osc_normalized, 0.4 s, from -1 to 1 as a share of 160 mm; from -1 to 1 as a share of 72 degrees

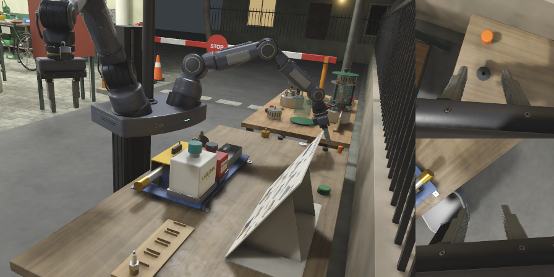R 351 -538 337, 0 0 -100, -17 -99 0, 48. L 572 625 69, 34 23 -91, 55 -83 0, 51. Base. Camera 1231 -898 592, -65 68 -35, 70 71 7

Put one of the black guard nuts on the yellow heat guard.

[0.002, 0.000, 0.000, 0.000, 0.000, 0.000, 0.13, 0.020, 0.013, -0.256, 0.000, 0.000, 0.000, 0.08, 0.000, 0.000, 0.000]
